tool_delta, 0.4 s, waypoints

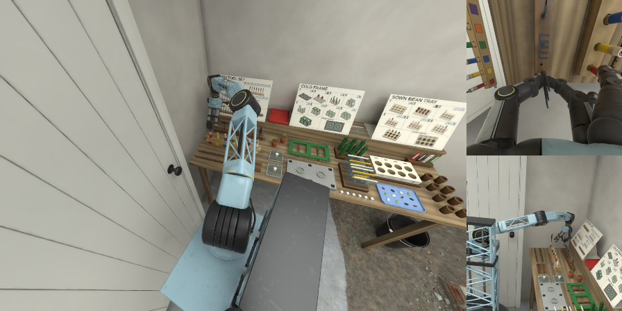R -132 736 1044, -3 100 -6, -27 -6 -96, 0, tips 0 -10 175, 30 105 171, 0 9 177, -30 106 172. Base. Head -63 49. Camera 873, 0 75 66, 100 0 0

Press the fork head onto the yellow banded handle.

R520555408500500500501t500523487i500492505m500464478r500503498 B500500500 E500500
